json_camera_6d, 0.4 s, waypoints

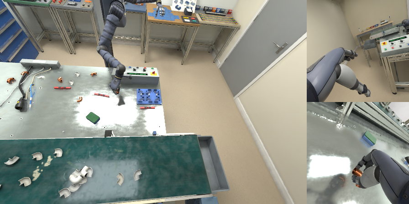R -323 -86 1147, -13 55 83, -45 71 -54, 8, tips 15 32 124, 15 64 125, 7 45 64, -10 42 58, -22 41 52. L 61 -1033 1524, -17 92 35, -48 -38 79, 96, tips 15 12 123, 21 -106 124, 4 -106 125, -13 -107 122, -28 -104 102. Base. Camera 1011, 13 -55 -83
{"right": {"position": [-0.323, -0.086, 1.147], "rotation": [0.882, 0.445, -0.157, -0.454, 0.708, -0.541], "gripper": 0.008, "thumb": [0.015, 0.032, 0.124], "index": [0.015, 0.064, 0.125], "middle": [0.007, 0.045, 0.064], "ring": [-0.010, 0.042, 0.058], "little": [-0.022, 0.041, 0.052]}, "left": {"position": [0.061, -1.033, 1.524], "rotation": [-0.860, 0.036, -0.509, -0.482, -0.384, 0.787], "gripper": 0.096, "thumb": [0.015, 0.012, 0.123], "index": [0.021, -0.106, 0.124], "middle": [0.004, -0.106, 0.125], "ring": [-0.013, -0.107, 0.122], "little": [-0.028, -0.104, 0.102]}, "base": [0.000, 0.000, 0.000]}

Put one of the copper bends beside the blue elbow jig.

{"right": {"position": [-0.323, -0.086, 1.147], "rotation": [0.882, 0.444, -0.157, -0.454, 0.709, -0.541], "gripper": 0.000, "thumb": [0.016, 0.039, 0.122], "index": [0.016, 0.057, 0.123], "middle": [0.007, 0.045, 0.064], "ring": [-0.011, 0.042, 0.057], "little": [-0.021, 0.040, 0.053]}, "left": {"position": [0.060, -1.033, 1.523], "rotation": [-0.860, 0.037, -0.509, -0.482, -0.384, 0.788], "gripper": 0.096, "thumb": [0.015, 0.012, 0.123], "index": [0.021, -0.106, 0.124], "middle": [0.004, -0.106, 0.125], "ring": [-0.013, -0.107, 0.122], "little": [-0.028, -0.104, 0.102]}, "base": [0.087, 0.000, -0.009]}
